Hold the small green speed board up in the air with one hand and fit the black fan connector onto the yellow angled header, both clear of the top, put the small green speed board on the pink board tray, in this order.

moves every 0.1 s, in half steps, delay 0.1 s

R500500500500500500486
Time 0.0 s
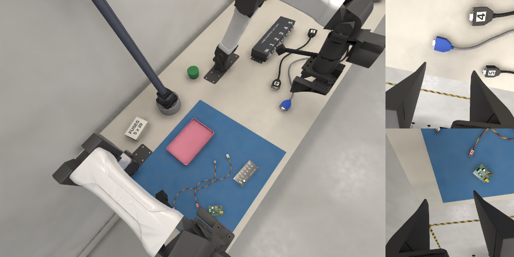C563 R477651247499600502564499577075 L570652362498600501564501577075

R506506506500490500500
R514518515501476502477
R530532528501456502500
R549548547499438503500
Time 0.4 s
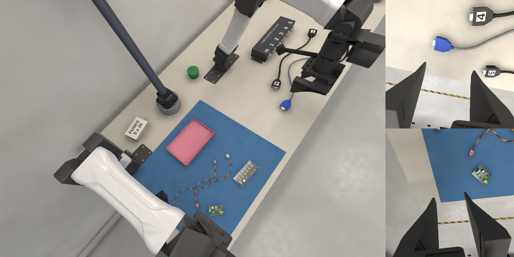C563 R479653249500600501555499583047 L570652362498600501564501577075

R560564556499428503500
R561576558499424503500
R549574547499430503500
R532566532499444503500
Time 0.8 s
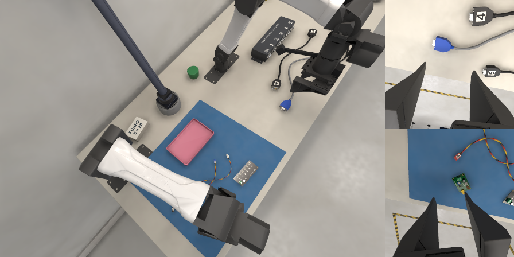C563 R489663258500600500517500599047 L570652362498600501564501577075

R515548516499462503500
R505532508
hold
hold
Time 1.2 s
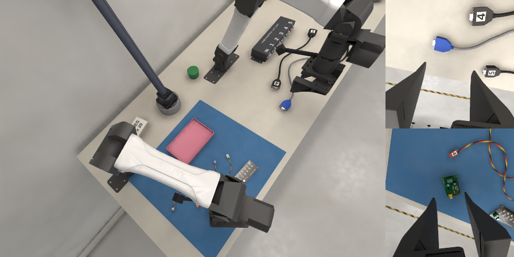C563 R491668260500600500502500600047 L570652362498600501564501577075

hold
R497522502502496503500
R495534503505496504500
R492546503508496505500
R491550501509496503500
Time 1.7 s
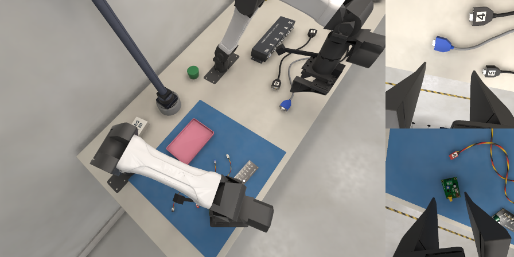C563 R490671260499600502500498600047 L570652362498600501564501577075

R493548500509496503500
R494540499507496503500
R496528498
hold
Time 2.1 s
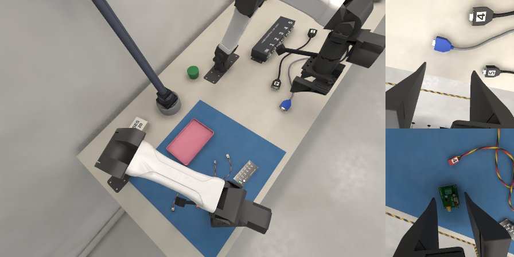C563 R490676260498600505498495600047 L570652362498600501564501577075

hold
hold
R496520500504502502500
R494528499506502501500
R494530499
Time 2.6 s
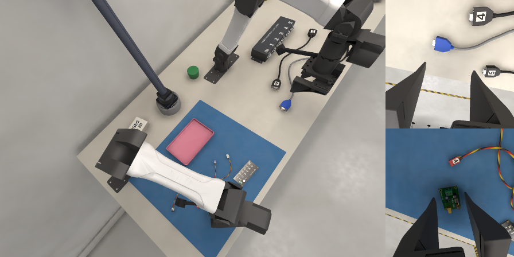C563 R490678260498600505499495600047 L570652362498600501564501577075

R496524500
hold
R496520500
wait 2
R496516500
R496512500504500502492
hold
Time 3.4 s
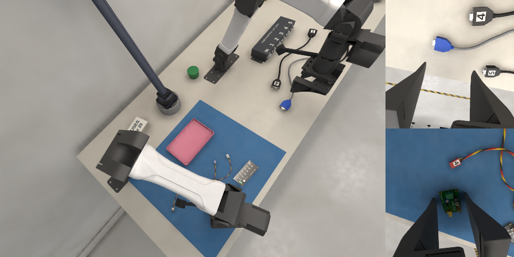C563 R490679260498600506499494600041 L570652362498600501564501577075

R496512500502500503492
hold
R496512500503500501492
hold
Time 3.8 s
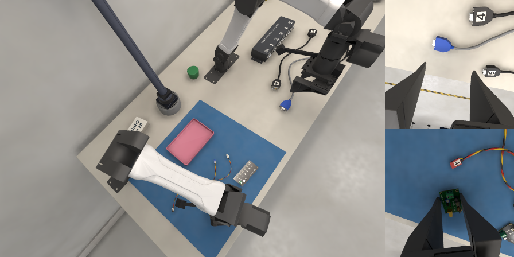C563 R490679260498600506499494600029 L570652362498600501564501577075

R495512503504500502492
hold
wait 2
R507474519502500499500
R520440542501498497500
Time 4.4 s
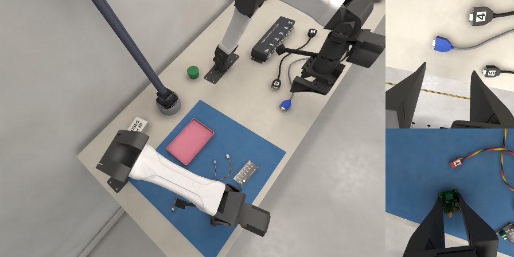C563 R490678261497600506498494600029 L570652362498600501564501577075

R536420582498496497500
R551420620497492495500
R555442645498490497500
R553470656497492499500
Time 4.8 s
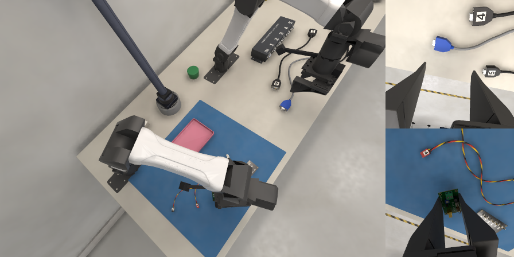C563 R495670275496600506496494600029 L570652362498600501564501577075

R550486658498492501500
R550502658498492504500
R545522652498492504500
R539538639496492505500
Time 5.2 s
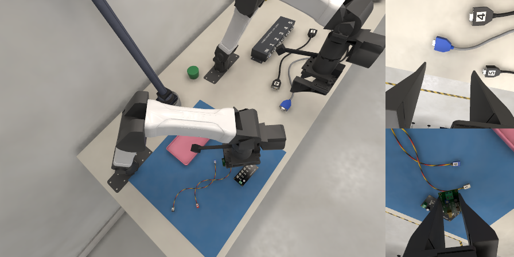C563 R505667304498600505490495599029 L570652362498600501564501577075

R529550608498492504500
R523556573497494502500
R513542542
R510526520497498499500
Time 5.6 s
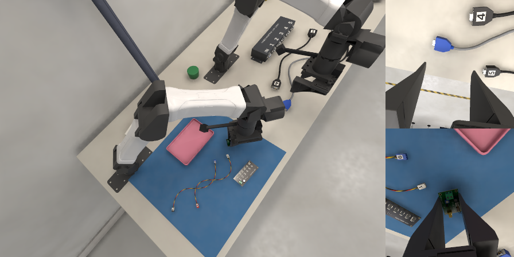C563 R508675319495600503486496599029 L570652362498600501564501577075

hold
hold
R503518498
R501528494500502500500
R498534494498502501500
